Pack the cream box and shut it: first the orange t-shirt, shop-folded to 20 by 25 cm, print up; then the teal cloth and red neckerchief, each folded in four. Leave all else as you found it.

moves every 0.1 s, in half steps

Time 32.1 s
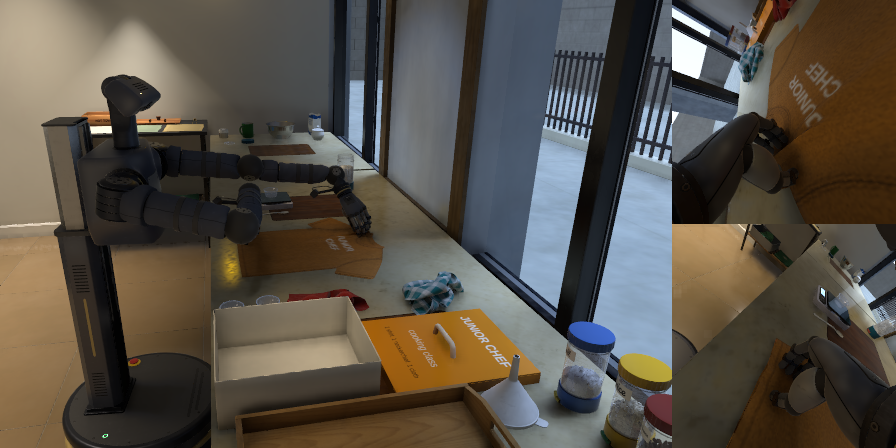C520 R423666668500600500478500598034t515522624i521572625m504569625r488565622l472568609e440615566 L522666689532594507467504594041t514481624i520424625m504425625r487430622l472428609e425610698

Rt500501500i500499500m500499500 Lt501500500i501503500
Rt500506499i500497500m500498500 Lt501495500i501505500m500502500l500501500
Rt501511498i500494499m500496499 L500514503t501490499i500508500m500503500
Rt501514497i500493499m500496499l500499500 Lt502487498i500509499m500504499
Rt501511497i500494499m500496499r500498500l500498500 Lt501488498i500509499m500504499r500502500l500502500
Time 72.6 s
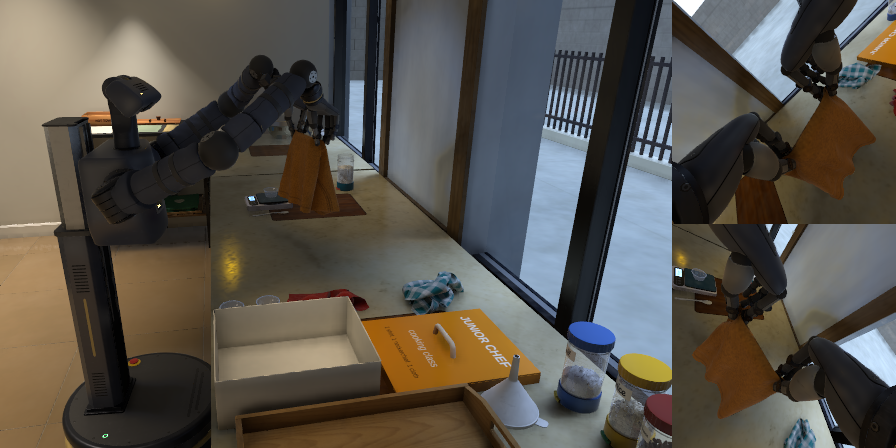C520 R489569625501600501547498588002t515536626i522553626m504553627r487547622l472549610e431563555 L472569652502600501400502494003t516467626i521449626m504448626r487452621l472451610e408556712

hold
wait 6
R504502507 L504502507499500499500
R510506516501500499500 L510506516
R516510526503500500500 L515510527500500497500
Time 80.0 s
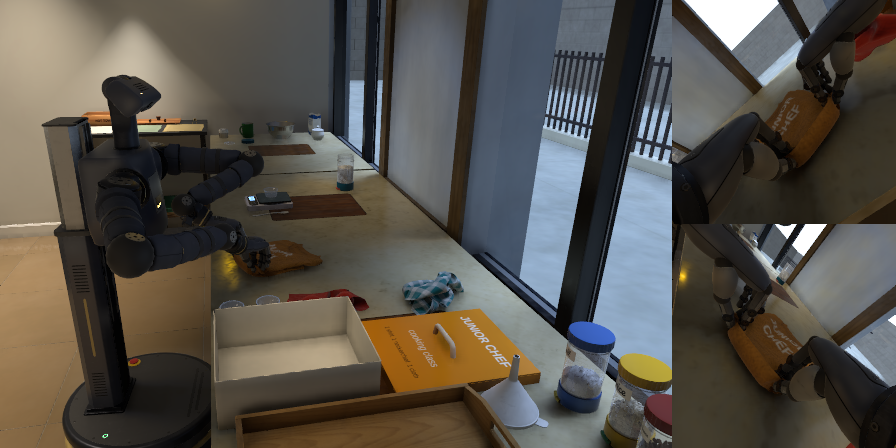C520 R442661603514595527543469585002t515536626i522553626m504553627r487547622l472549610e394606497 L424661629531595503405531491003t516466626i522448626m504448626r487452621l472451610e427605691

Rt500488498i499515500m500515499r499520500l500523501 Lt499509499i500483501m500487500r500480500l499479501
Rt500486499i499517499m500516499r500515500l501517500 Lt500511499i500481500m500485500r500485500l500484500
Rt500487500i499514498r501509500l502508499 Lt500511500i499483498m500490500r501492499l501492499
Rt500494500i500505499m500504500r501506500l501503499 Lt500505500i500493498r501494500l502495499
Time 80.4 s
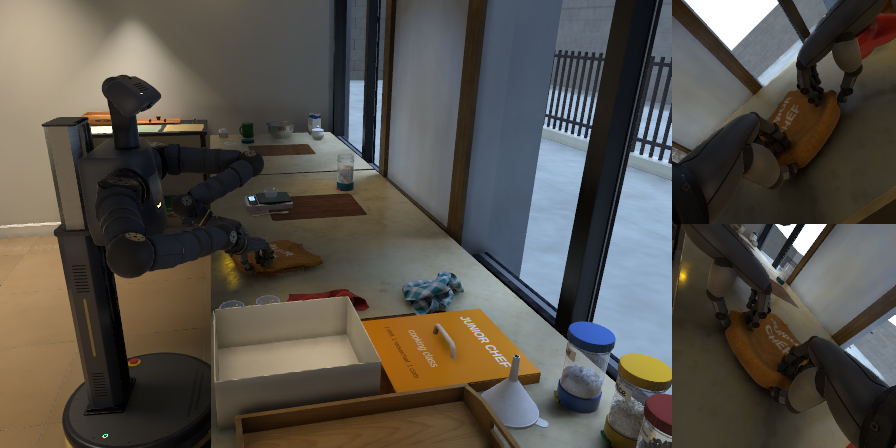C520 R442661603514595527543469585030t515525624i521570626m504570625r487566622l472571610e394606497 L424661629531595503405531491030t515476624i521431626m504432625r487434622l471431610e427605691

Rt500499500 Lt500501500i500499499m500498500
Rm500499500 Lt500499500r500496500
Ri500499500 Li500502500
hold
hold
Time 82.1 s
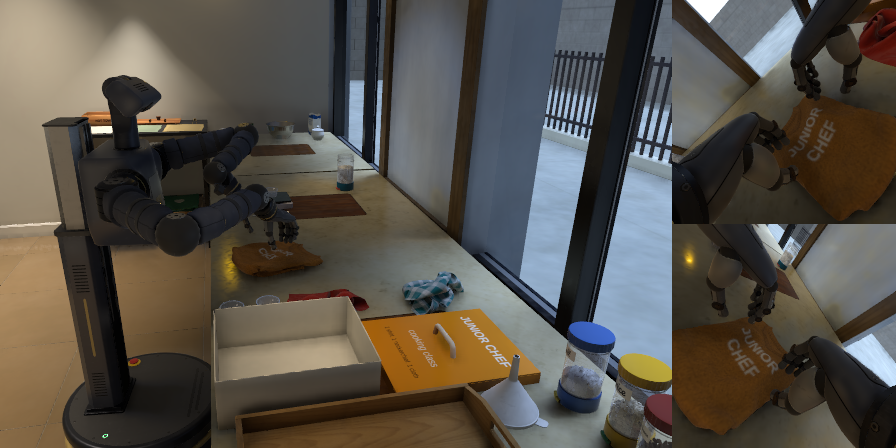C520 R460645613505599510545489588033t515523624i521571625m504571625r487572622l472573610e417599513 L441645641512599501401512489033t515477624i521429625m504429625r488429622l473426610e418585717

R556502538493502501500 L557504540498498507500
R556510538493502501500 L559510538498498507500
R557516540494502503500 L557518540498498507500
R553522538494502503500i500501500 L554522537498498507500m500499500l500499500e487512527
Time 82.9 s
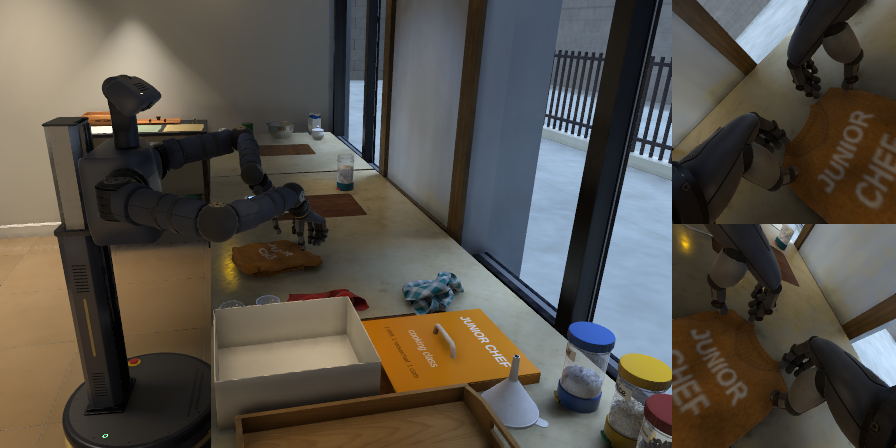C520 R480652627501600502547498588035t515522624i521572625m504572625r487572622l472574610e433601534 L460653655501600500401501487035t515478624i521428625m504428625r488428622l473425610e413591729

R508536506 L508536506
R503530503 L503528503
R500516500 L500516500
hold
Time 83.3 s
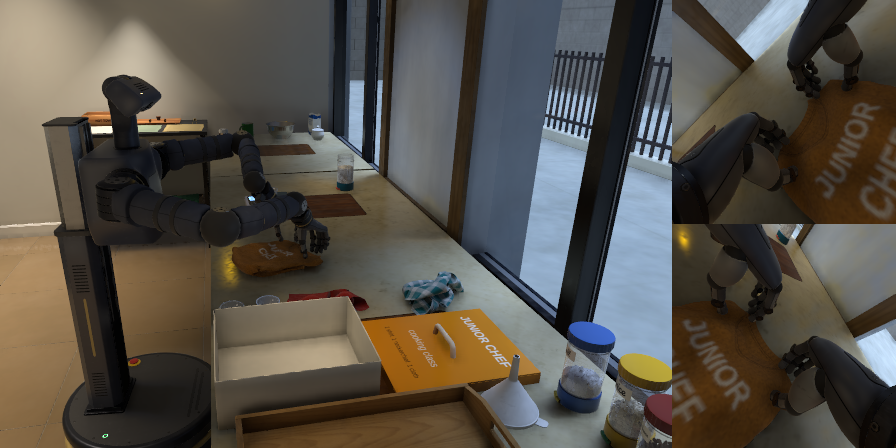C520 R481660628501600502547498588035t515522624i521572625m504572625r487572622l472574610e433604535 L462660656502600500401502487035t515478624i521428625m504428625r488428622l473425610e413595729

L500500500
hold
R500500500
R500502500 L500502500
R500504500 L500504500
R500506500 L499506499
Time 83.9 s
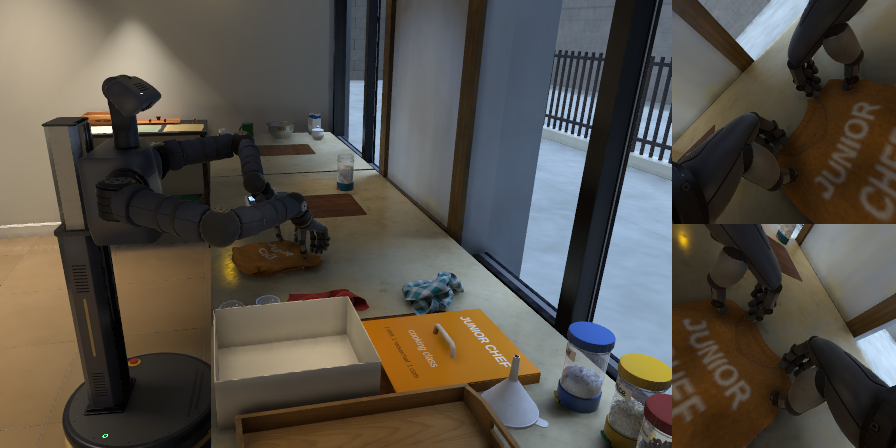C520 R481660628501600502547498588035t515522624i521572625m504572625r487572622l472574610e433604535 L462660656502600500401502487035t515478624i521428625m504428625r488428622l473425610e413595729

R500508500 L499508499
R499510499499502501500e500498500 L497510500
R499510499e500498500 L497512500
R500510500e500500500 L499510499
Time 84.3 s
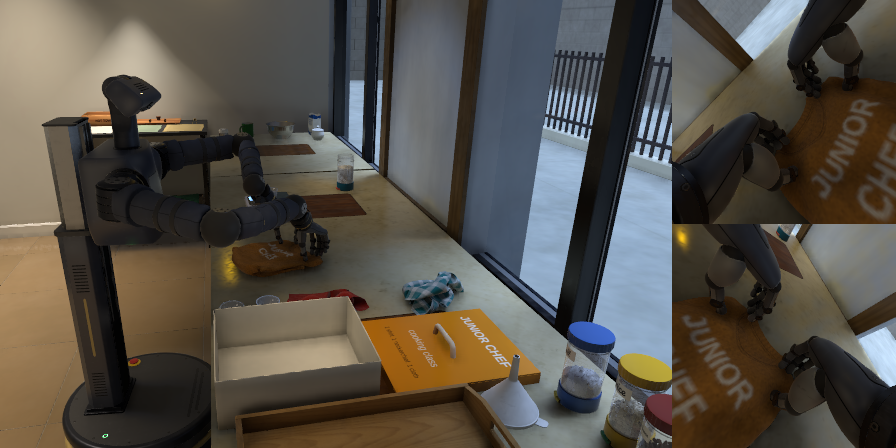C520 R481662628500600501548499588035t515522624i521572625m504572625r487572622l472574610e433604536 L462662656502600500401502487035t515478624i521428625m504428625r488428622l473425610e413596729

R499510501 L500508500e501496499
R500506500 L500506500
R499504499 L500504500
R499504499 L499504499
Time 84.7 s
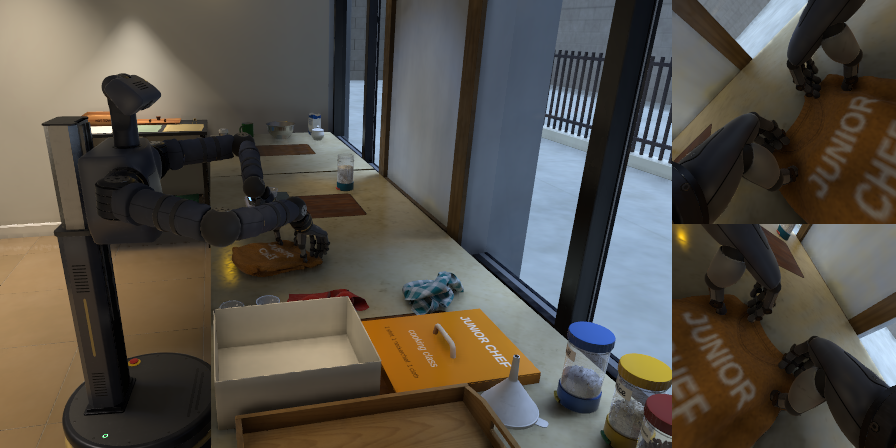C520 R481664628500600501548499588035t515522624i521572625m504572625r487572622l472574610e433604536 L462664656502600500401502487035t515478624i521428625m504428625r488428622l473425610e414596728

hold
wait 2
L500502500
R500502500 L500504500t500501500
R500504500t501499500 L500508500
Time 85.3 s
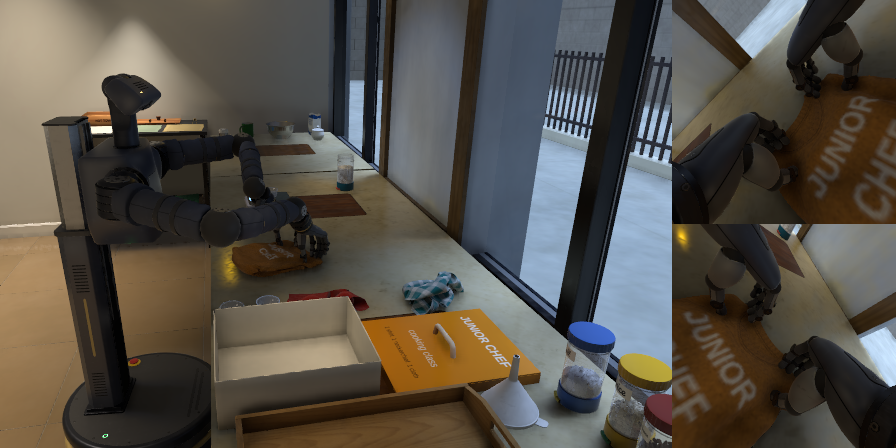C520 R481664628500600501548499588035t515522624i521572625m504572625r487572622l472574610e433605536 L462664656502600500401502487035t515478624i521428625m504428625r488428622l473425610e414597728

L500508500
R500502500 L499508501
R500504500 L499508501
hold
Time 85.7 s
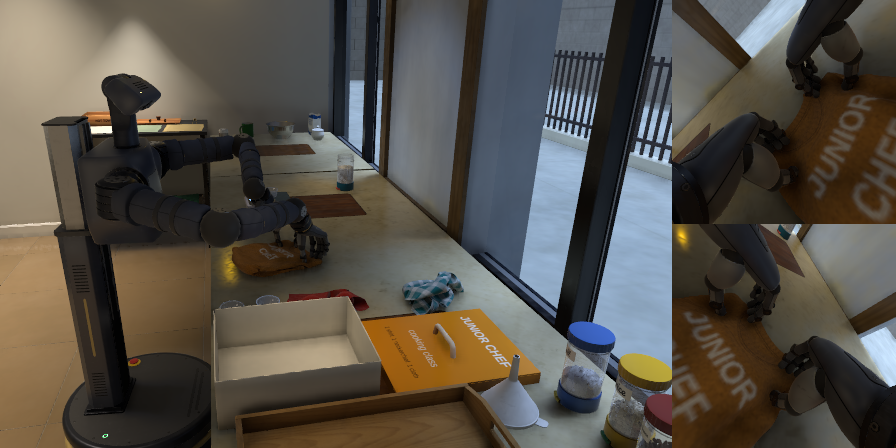C520 R481664628501600501548499588036t515522624i521572625m504572625r487572622l472574610e433605536 L462665656502600500401502487035t515478624i521428625m504428625r488428622l473425610e414597728

R500504500 L500508500
Rt500499501
R500504500
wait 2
R500506500t500506500i500495500m500495500r500494500l500495500 Lt500496500i500505500m500505500r500505500l500504500
hold
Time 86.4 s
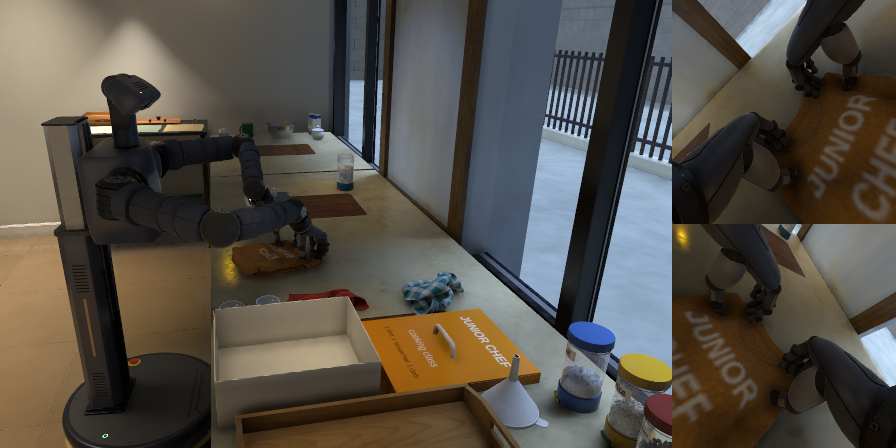C520 R481665628501600501548499588034t515522625i521571625m504571625r487571622l472573610e433605536 L462665656502600500401502487034t515478624i521429625m504429625r488428622l472426610e414597728

Rt500506500i500495500m500495500r500494500 Lt500496500i500505500m500505500r500505500
Rt500506500i500495500m500494500r500494500l501494500 Lt500496500i500506500m500505500r500505500l500505500
Rt500506500i500495500m500495500r500494500l500494500 Lt500496500i500505500m500505500r500505500l500505500
Rt500506500i500494500m500494500r500494500l500494500 Li500506500m500505500r500505500l500505500
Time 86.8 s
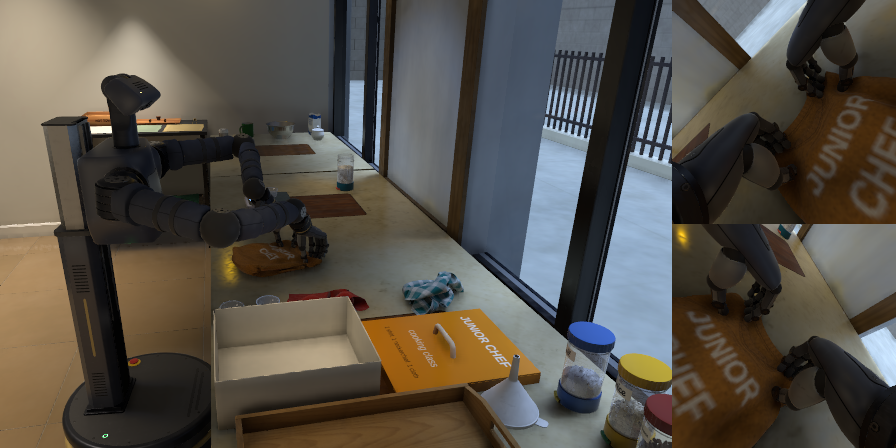C520 R481665628501600501548499588022t515528625i521566626m504565626r487564622l472567610e433605536 L461665656502600500401502487026t514476624i521435626m504435625r488434622l472431610e414597728

Rt500507500i500494500m500494500r500494500l500494500 Lt501495500i500506500m500505500r500505500l500506500
R503506500t500507500i500494500m500494500r500494500l500494500 Li500506500m500505500r500505500l500506500
Rt500508499i500494499m500494499r500494500l500494500 L501510501t501495500i500506500m500505500r500505500l500506500
Rt500509499i500493500m500494500r500494499l500494500 Lt500495500i500506500m500505500r500505500l500506500
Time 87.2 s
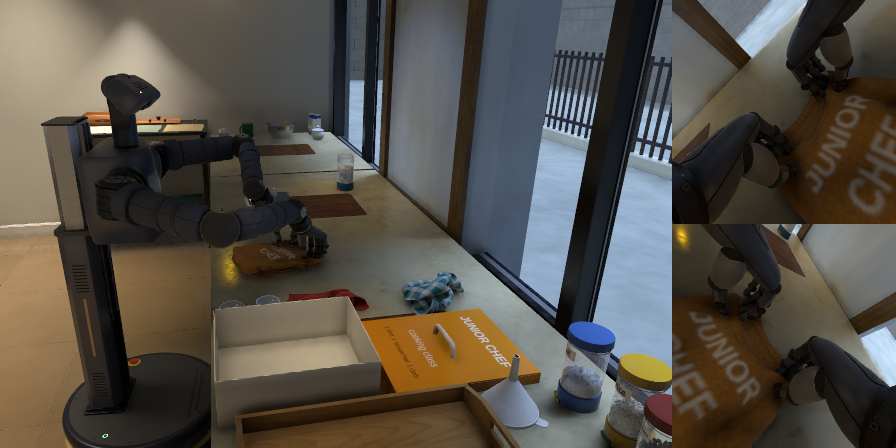C520 R481665628501600501548499588011t515533626i521560626m504558626r487557622l472559610e433605536 L461665656502600500401502487016t515472624i521442626m504441625r488441622l472438610e414597728

Rt500509499i500493500m500494500r500494499l501494500 L501508501t500494500i500506500m500505500r500505500l500506500
Rt500503499i500493500m500494500r500494500l501494499 Lt500494500i500507499m500505500r500505500l500506500
Ri500491498m500493499r500495500l500494499 Lt501494500i500507498m500506500r500506500l500506499
Ri500491497m500492498 Lt501493499i500506498m500506499r500506500l501506499
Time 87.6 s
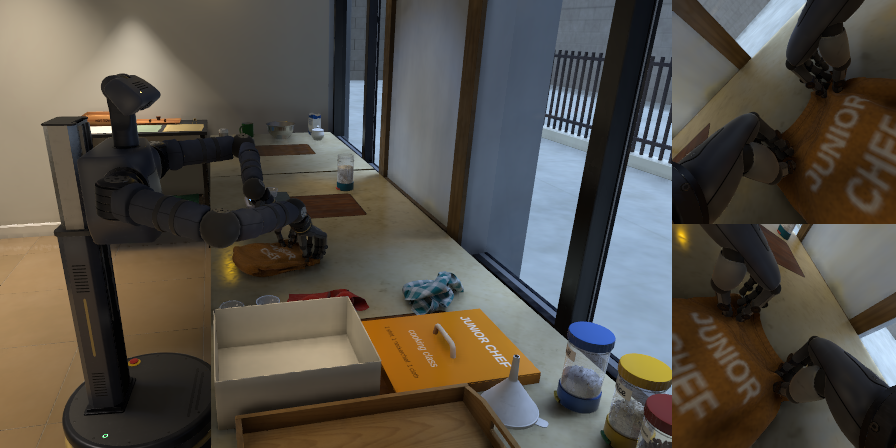C520 R481665628501600501548498588004t515535626i521554627m504553627r487549622l472551609e433605536 L462665656502600500401502487005t514468625i521450625m504447626r487447622l472446610e414597728

Rt501512497m500497498l500498500 Lt501492499m500506499r500506500
Rt501519495i499492497m501497497 Lt500492500m500505500
Rt502523493i498490496m501496497 Lt500495499i499500500m500501499l500501500
L500510503t501489497i499504499m500503499
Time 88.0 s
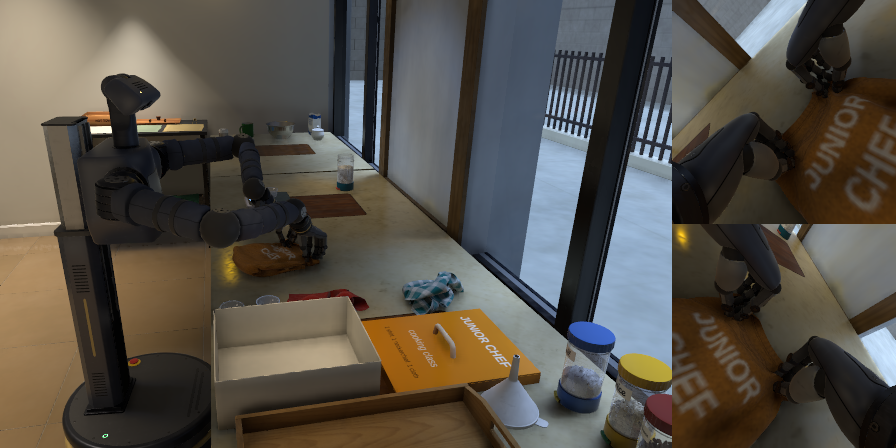C520 R481665628501600501548499588003t515536626i522553626m504553626r487548622l472549609e433605536 L462665656502600500401502487000t515465626i521452625m504451626r487453622l473450609e414597728

Lt502483494i499508497m501505497
L501508501t502482494i499509497m501506498
L501508501
R501508499
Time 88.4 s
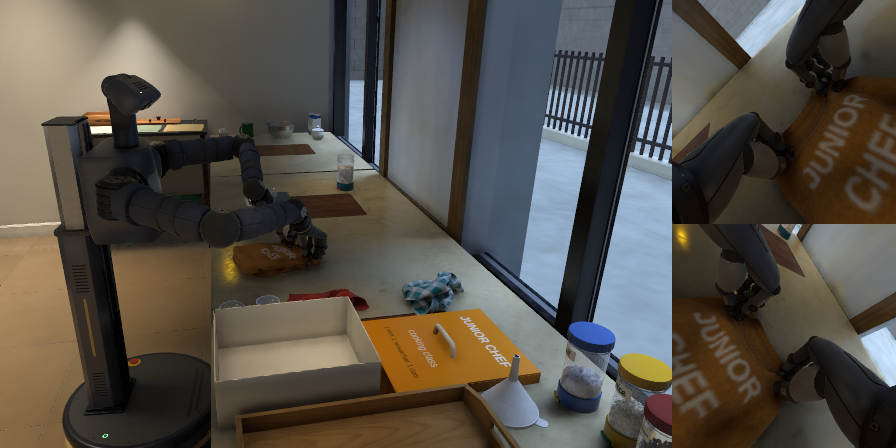C520 R481665628501600501548499588002t515536626i521554626m504553626r487548622l472549609e433605536 L462666656502600500401502487000t514458623i521453625m505454625r487453622l472451609e414598728

L501508501i499508497
hold
R501506499
L499510501
hold
R500508500 L499508501
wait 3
L501510501
hold
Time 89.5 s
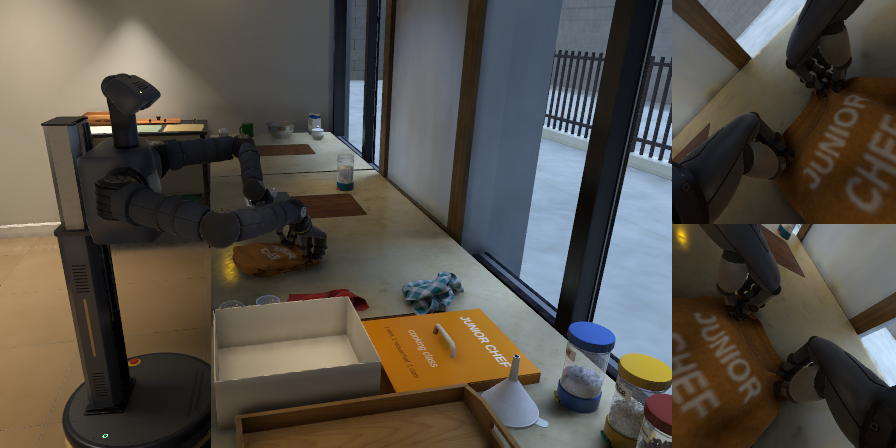C520 R481665628501600501548498588002t515536625i520554626m504553626r487548622l472549609e433605536 L462666656502600500401502487000t514459624i521453625m505454625r487453622l472451609e414598728

hold
R503504500 L499506501
R503500500 L499504501
R501496499 L500498500
R500490500 L500492500
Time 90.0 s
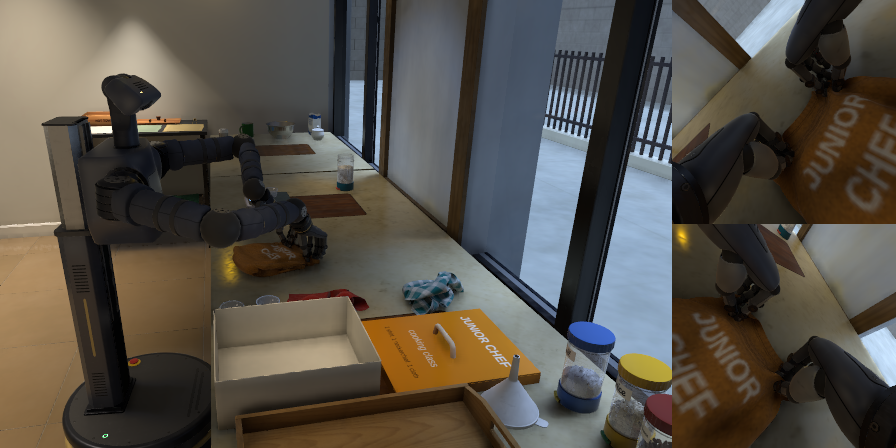C520 R481665628500600501548499588002t515536625i520554626m504553626r487548622l472549609e433605536 L462666656502600500401502487000t514459624i521453625m505454625r487453622l472451609e414598728

R500482500t502520493 L500484500
R500476500 L499476501
R500470500 L499470501
R500468500 L500468500
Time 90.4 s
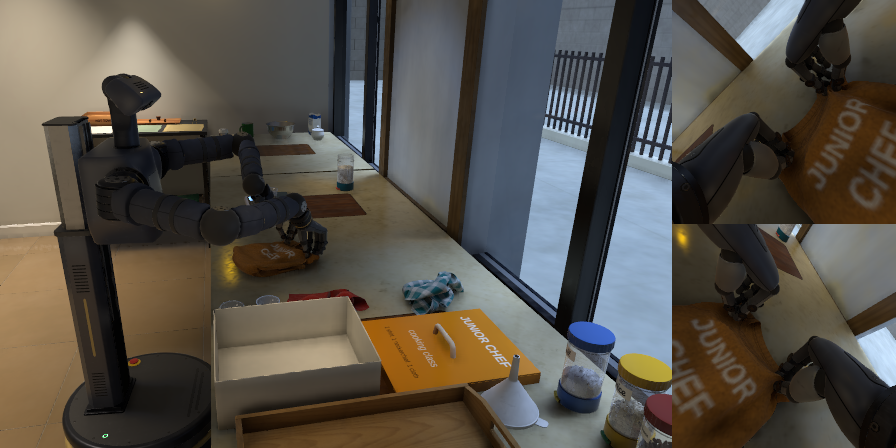C520 R481660628501600501548499588002t515537625i520554626m504553626r487548622l472549609e433603535 L461661656502600500401502487000t514459624i521452625m505454625r487453622l472451609e413595729

R500478500 L500480500
L500492500
Lt502493498i499502499m500498499r500496500l500496500
hold
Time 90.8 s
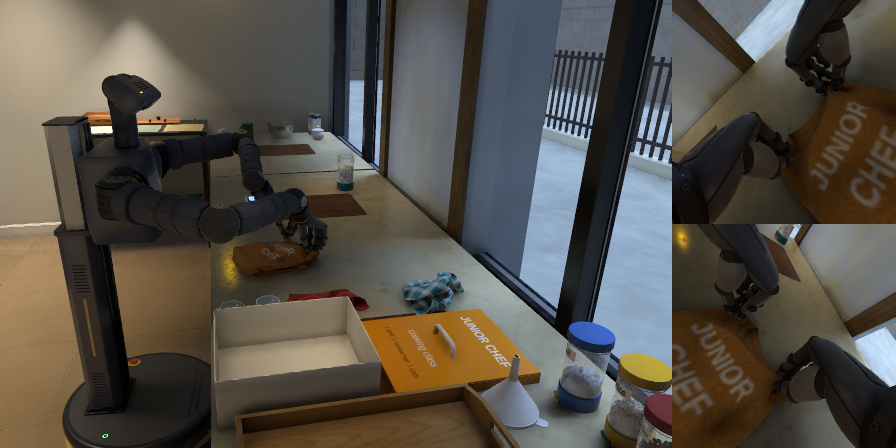C520 R481657628500600501548499588002t515537625i520554626m504553626r487548622l472549609e433602535 L462658656502600500401502487000t514459624i521452625m505453625r487453622l473450609e413594729

Lt502490497i499504498m500500499
Lt501496499i500503499m499500500
Lt501500499i500502499m499500500
Lt501502500i500499500m500498500r500498500l500498501
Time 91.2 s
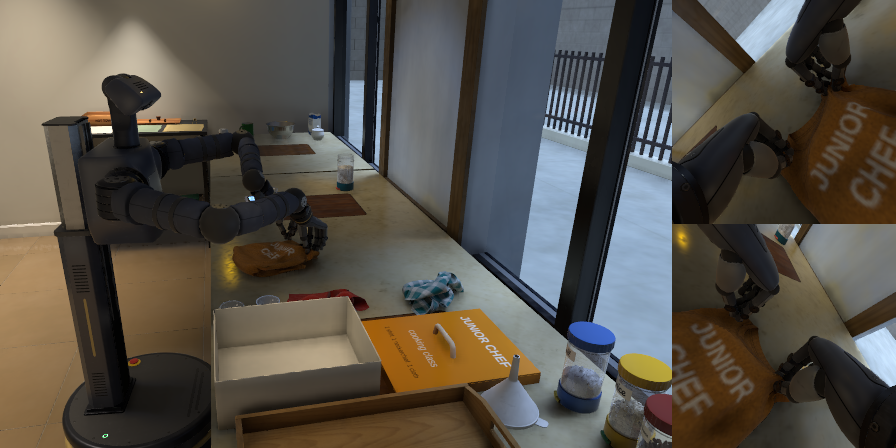C520 R481657628500600501548499588002t515537625i520554626m504553626r487548622l472549609e433602535 L462658656502600500401502487000t514458623i521450626m504451625r487449622l472447609e413594729

Lt501512501i501487502m499487502r499488501l498490502
Lt501523502i501478502m500477502r500476501l498481502
Lt500526500i500477500m500476500r500475500l500476500
Lt500519500i499481499m501485499r501485499
